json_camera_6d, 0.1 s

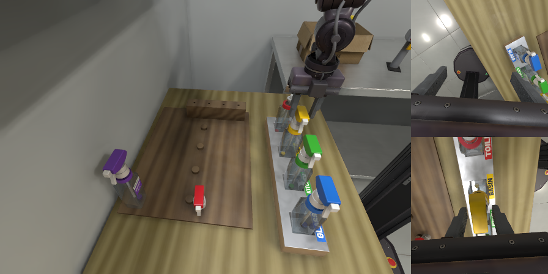R 268 -68 567, 2 71 70, 99 9 -13, 42. L 366 84 157, 2 71 70, -74 -46 49, 110. Base. Camera 562, -2 -71 -70
{"right": {"position": [0.268, -0.068, 0.567], "rotation": [0.159, -0.695, 0.701, 0.987, 0.095, -0.130], "gripper": 0.042}, "left": {"position": [0.366, 0.084, 0.157], "rotation": [-0.672, 0.533, -0.515, -0.740, -0.462, 0.488], "gripper": 0.110}, "base": [0.000, 0.000, 0.000]}

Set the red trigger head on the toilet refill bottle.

{"right": {"position": [0.266, -0.081, 0.555], "rotation": [0.150, -0.697, 0.701, 0.989, 0.094, -0.119], "gripper": 0.042}, "left": {"position": [0.366, 0.083, 0.157], "rotation": [-0.672, 0.532, -0.516, -0.740, -0.461, 0.489], "gripper": 0.110}, "base": [0.000, 0.000, 0.000]}
